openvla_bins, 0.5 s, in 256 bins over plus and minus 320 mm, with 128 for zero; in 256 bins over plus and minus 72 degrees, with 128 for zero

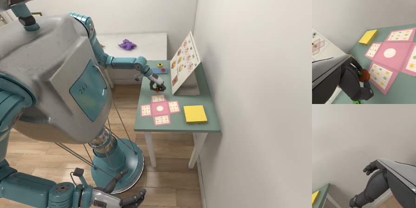R -82 284 516, 66 -23 72, 71 50 -50, 85, tips 15 -3 124, 21 97 125, 4 97 125. L 13 -89 979, 5 66 75, -97 -16 21, 16, tips 17 -25 106, 17 -68 108, 6 -45 63. Base. Camera 715, -6 -66 -75

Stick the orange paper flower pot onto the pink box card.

128 128 128 128 128 128 226 128 128 128 128 128 128 128 128 128 132 160 103 129 146 148 3 128 128 128 128 128 128 128 128 128 128 128 128
